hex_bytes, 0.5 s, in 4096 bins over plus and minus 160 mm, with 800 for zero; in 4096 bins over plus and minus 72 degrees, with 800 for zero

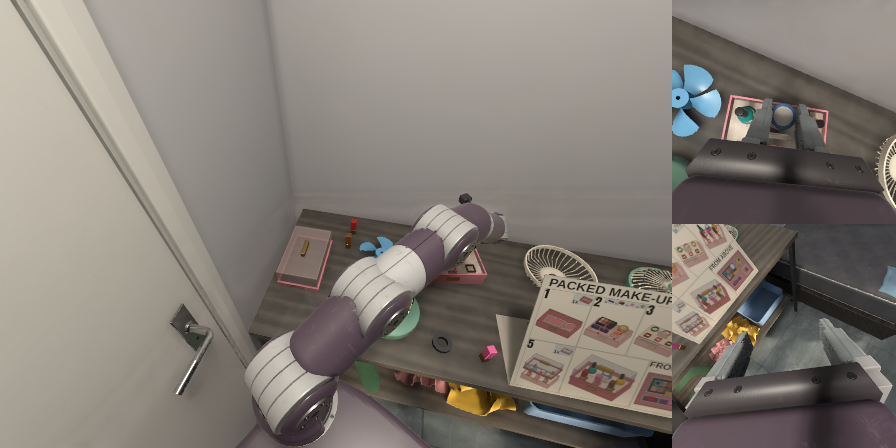R 497 547 -161, 68 65 35, 47 0 -88, 94. L 360 682 613, 0 79 62, 100 0 0, 33. Base. Head 42 46. Camera 809, 0 72 69, 100 0 0

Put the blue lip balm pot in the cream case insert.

8008008008008008000006CE80397B800800800BEB800800800800800
